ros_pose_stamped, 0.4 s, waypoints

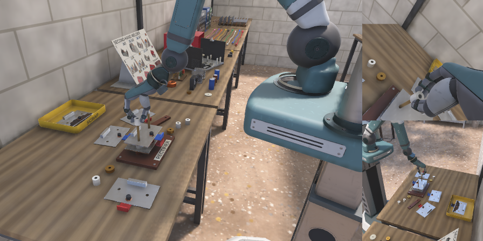R 492 168 154, 3 1 -100, 94 34 3, 14, tips 16 33 124, 24 62 126, 7 60 125. Base. Camera -23 687 552, 48 -73 -49, -83 -56 2
pose: {position: {x: 0.4921, y: 0.1679, z: 0.1544}, orientation: {x: 0.575, y: 0.818, z: 0.011, w: 0.011}}
gripper: {position: 0.0136}
thumb: {thumb_x: 0.0157, thumb_y: 0.0327, thumb_z: 0.1243}
index: {index_x: 0.0237, index_y: 0.0622, index_z: 0.1257}
middle: {middle_x: 0.0066, middle_y: 0.0605, middle_z: 0.1251}
base: {forward: 0.0000, left: 0.0000, turn_left: 0.000}

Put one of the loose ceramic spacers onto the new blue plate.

pose: {position: {x: 0.4927, y: 0.1683, z: 0.1050}, orientation: {x: 0.575, y: 0.818, z: 0.010, w: 0.010}}
gripper: {position: 0.0000}
thumb: {thumb_x: 0.0164, thumb_y: 0.0431, thumb_z: 0.1212}
index: {index_x: 0.0227, index_y: 0.0561, index_z: 0.1240}
middle: {middle_x: 0.0056, middle_y: 0.0554, middle_z: 0.1231}
base: {forward: -0.0001, left: 0.0000, turn_left: 0.000}
